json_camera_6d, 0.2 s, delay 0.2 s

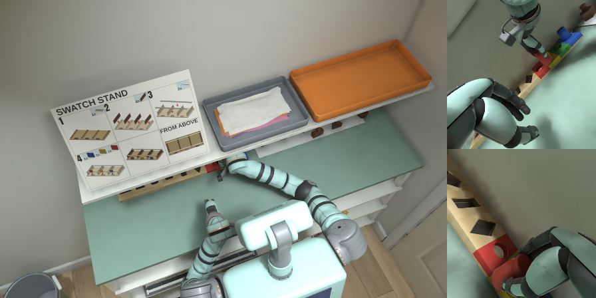R -18 59 1584, -4 42 91, -54 -77 34, 25, tips 13 19 105, 17 57 106, 4 57 105. L -43 236 1441, -5 32 95, 34 89 -28, 18, tips 13 -24 104, 18 -54 105, 3 -55 105. Base. Camera 1449, -4 -53 -85
{"right": {"position": [-0.018, 0.059, 1.584], "rotation": [-0.840, 0.478, -0.256, -0.542, -0.769, 0.339], "gripper": 0.025, "thumb": [0.013, 0.019, 0.105], "index": [0.017, 0.057, 0.106], "middle": [0.004, 0.057, 0.105]}, "left": {"position": [-0.043, 0.236, 1.441], "rotation": [0.937, -0.312, 0.153, 0.345, 0.895, -0.283], "gripper": 0.018, "thumb": [0.013, -0.024, 0.104], "index": [0.018, -0.054, 0.105], "middle": [0.003, -0.055, 0.105]}, "base": [0.000, 0.000, 0.000]}

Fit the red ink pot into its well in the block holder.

{"right": {"position": [-0.058, 0.045, 1.599], "rotation": [-0.817, 0.504, -0.279, -0.575, -0.750, 0.327], "gripper": 0.011, "thumb": [0.015, 0.036, 0.100], "index": [0.017, 0.045, 0.102], "middle": [0.004, 0.052, 0.103]}, "left": {"position": [-0.044, 0.236, 1.441], "rotation": [0.938, -0.312, 0.153, 0.344, 0.895, -0.282], "gripper": 0.018, "thumb": [0.013, -0.024, 0.104], "index": [0.018, -0.054, 0.105], "middle": [0.003, -0.055, 0.105]}, "base": [0.000, 0.000, 0.000]}
